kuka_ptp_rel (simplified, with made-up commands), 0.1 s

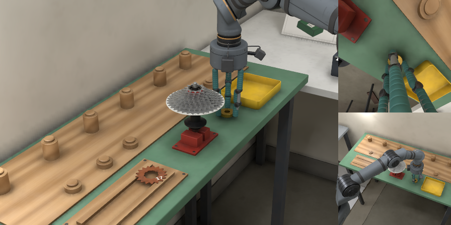R joints 35 -4 77 48 -17 65 -134, 616 -343 16, 0 1 -100, 100 -7 0, 39. Torso joints 865. Base. Camera -37 899 775, 50 -72 -48, -83 -55 -3

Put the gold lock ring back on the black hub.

PTP_REL {A1 0.07, A2 -0.08, A3 -1.09, A4 0.89, A5 -0.07, A6 0.22, A7 -0.05}
GRIP(32.9)
